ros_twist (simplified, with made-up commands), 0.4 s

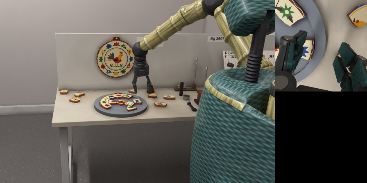R 828 -137 90, 0 -11 -99, -43 -90 10, 62. Base. Camera -504 822 711, 76 -53 -36, -56 -83 4

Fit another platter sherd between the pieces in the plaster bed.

twist: {linear: {x: 0.030, y: -0.079, z: -0.001}, angular: {x: 0.08, y: 0.15, z: 1.67}}
gripper: {position: 0.062}
cmd_vel: {linear: {x: 0.000, y: 0.000}, angular: {z: 0.000}}
